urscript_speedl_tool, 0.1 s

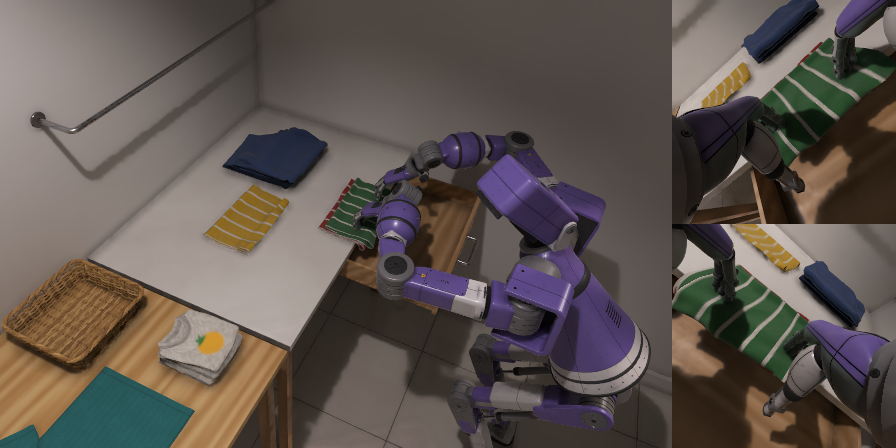R 262 1188 1384, 7 100 -3, -95 7 29, 90, tips 15 -6 125, 21 99 126, 4 99 126, -13 100 121. L 191 1188 1234, 7 100 -3, 84 -7 -54, 90, tips 14 6 124, 21 -99 125, 4 -99 125, -12 -99 122. Base. Camera 2032, 4 69 72, 100 -5 0

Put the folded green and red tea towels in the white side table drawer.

speedl(in_tool([-0.006, -0.014, 0.027, -0.40, -0.08, 0.05]), a=5) # right
rq_move(24) # right
set_thumb([0.000, -0.030, -0.010]) # right
set_index([0.000, 0.020, -0.010]) # right
set_middle([0.001, 0.008, -0.010]) # right
set_ring([0.000, 0.048, 0.000]) # right
speedl(in_tool([0.003, 0.011, 0.027, 0.39, -0.04, -0.03]), a=5) # left
rq_move(16) # left
set_thumb([0.000, 0.000, 0.000]) # left
set_index([0.000, 0.000, 0.000]) # left
set_middle([0.000, 0.000, 0.000]) # left
set_ring([0.000, 0.000, 0.000]) # left
set_base([0.000, 0.000, 0.00])
